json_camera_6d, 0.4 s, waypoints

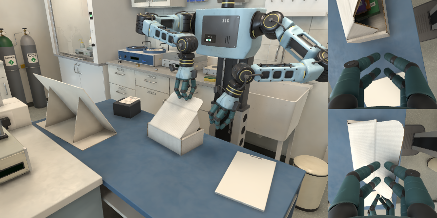R 93 -58 1001, -1 93 38, 67 -27 69, 7, tips 19 -11 131, 19 11 131, -19 11 131, -19 -11 131. L 214 58 909, -32 85 42, 82 3 57, 6, tips 18 11 131, 19 -11 131, -19 -11 131, -19 11 131. Base. Camera 1407, 1 -93 -38
{"right": {"position": [0.093, -0.058, 1.001], "rotation": [-0.740, -0.260, 0.621, 0.673, -0.271, 0.689], "gripper": 0.007, "thumb": [0.019, -0.011, 0.131], "index": [0.019, 0.011, 0.131], "middle": [-0.019, 0.011, 0.131], "ring": [-0.019, -0.011, 0.131]}, "left": {"position": [0.214, 0.058, 0.909], "rotation": [-0.470, -0.527, 0.708, 0.821, 0.034, 0.570], "gripper": 0.006, "thumb": [0.018, 0.011, 0.131], "index": [0.019, -0.011, 0.131], "middle": [-0.019, -0.011, 0.131], "ring": [-0.019, 0.011, 0.131]}, "base": [0.000, 0.000, 0.000]}

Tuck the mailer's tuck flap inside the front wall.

{"right": {"position": [0.098, -0.051, 1.009], "rotation": [-0.740, -0.259, 0.621, 0.673, -0.272, 0.688], "gripper": 0.006, "thumb": [0.019, -0.011, 0.131], "index": [0.019, 0.011, 0.131], "middle": [-0.019, 0.011, 0.132], "ring": [-0.019, -0.012, 0.131]}, "left": {"position": [0.150, 0.074, 0.882], "rotation": [-0.896, -0.435, 0.089, 0.326, -0.507, 0.798], "gripper": 0.006, "thumb": [0.018, 0.011, 0.131], "index": [0.019, -0.012, 0.131], "middle": [-0.019, -0.012, 0.131], "ring": [-0.019, 0.011, 0.131]}, "base": [0.000, 0.000, 0.000]}
